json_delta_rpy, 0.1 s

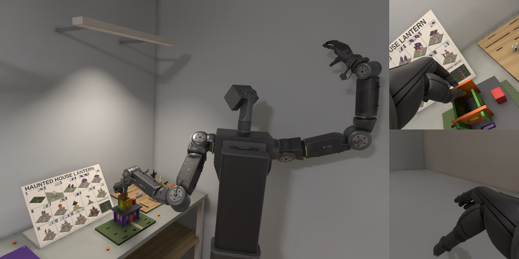R 126 -361 960, 96 28 -6, -8 45 89, 81, tips 13 -10 103, 18 89 104, 3 90 105, -11 90 102, -24 88 86. L 50 618 165, 16 1 -99, -40 -91 -7, 0, tips 13 -34 105, 14 -46 105, 5 -37 56, -8 -35 50, -18 -34 45. Base. Camera -1123 108 818, 97 11 -21, 12 -99 6

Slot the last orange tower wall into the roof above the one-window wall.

{}
